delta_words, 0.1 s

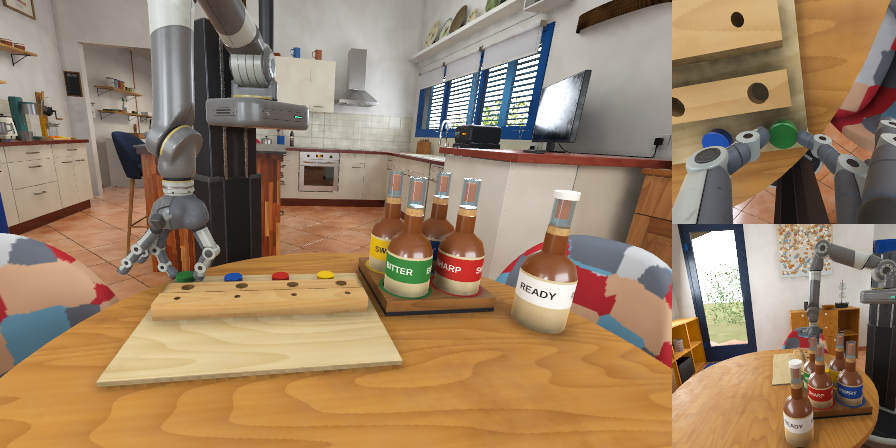R -324 306 671, 0 100 0, -100 0 5, 35, tips 0 -32 176, 30 119 162, 0 27 178, -30 120 161. Camera 348, 1 26 97, 100 -5 0

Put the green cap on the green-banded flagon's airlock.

R right 28 up 30 near 1 close 15t500509498i500492506m500489497r500492506
